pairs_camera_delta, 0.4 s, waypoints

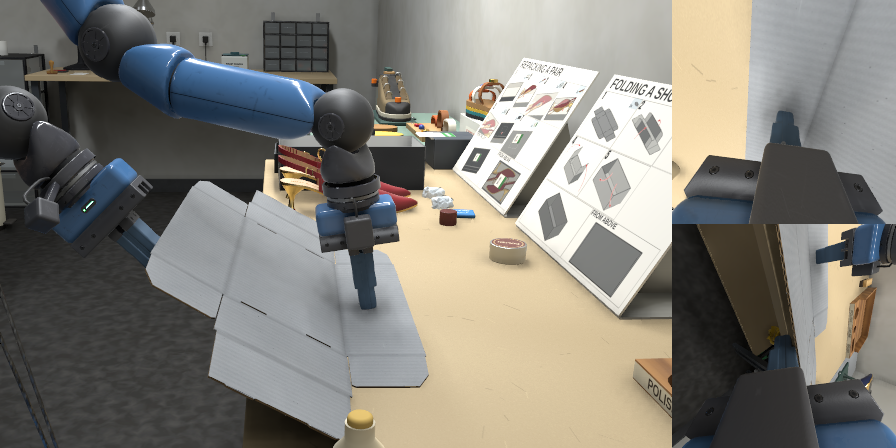R -182 48 827, 70 68 22, 72 -68 -16, 0. L 39 91 947, 14 95 28, -99 15 -1, 0. Camera 1158, 2 -96 -27

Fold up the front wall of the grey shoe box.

R: position x=-28 y=+70 z=+19 rotation rx=+0.0 ry=+0.0 rz=+0.1 | L: position x=-46 y=-22 z=-8 rotation rx=-0.4 ry=-1.2 rz=+4.3
